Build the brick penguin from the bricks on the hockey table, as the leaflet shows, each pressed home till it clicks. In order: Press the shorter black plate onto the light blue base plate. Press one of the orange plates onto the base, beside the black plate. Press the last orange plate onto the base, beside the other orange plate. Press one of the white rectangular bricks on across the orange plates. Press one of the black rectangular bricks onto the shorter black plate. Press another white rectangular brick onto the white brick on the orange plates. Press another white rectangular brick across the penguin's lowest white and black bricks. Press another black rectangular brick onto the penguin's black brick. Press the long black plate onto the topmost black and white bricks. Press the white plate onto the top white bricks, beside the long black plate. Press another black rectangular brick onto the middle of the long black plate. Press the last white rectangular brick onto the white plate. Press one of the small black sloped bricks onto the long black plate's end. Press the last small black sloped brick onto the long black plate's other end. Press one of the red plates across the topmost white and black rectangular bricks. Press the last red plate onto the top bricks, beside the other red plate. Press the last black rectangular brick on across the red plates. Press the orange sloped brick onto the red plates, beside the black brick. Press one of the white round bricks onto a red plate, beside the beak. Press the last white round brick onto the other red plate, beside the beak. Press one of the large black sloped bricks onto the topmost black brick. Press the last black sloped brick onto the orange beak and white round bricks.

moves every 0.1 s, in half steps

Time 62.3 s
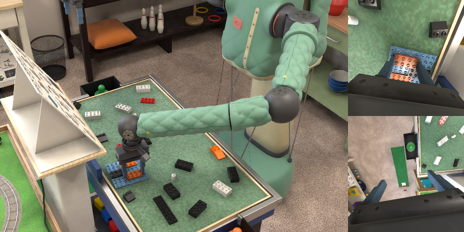C538 R393715685500600500561500420110e431693801 L465798535500600500409500458057e589713533

L504526499
hold
hold
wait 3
L504510499
L504498499500500500510
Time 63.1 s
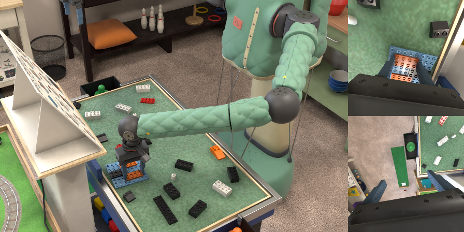C538 R393716684500600500561500420110e431693800 L465798535499600500409499458057e589714533

L502496500500500500509
hold
hold
L507492503
L506490501
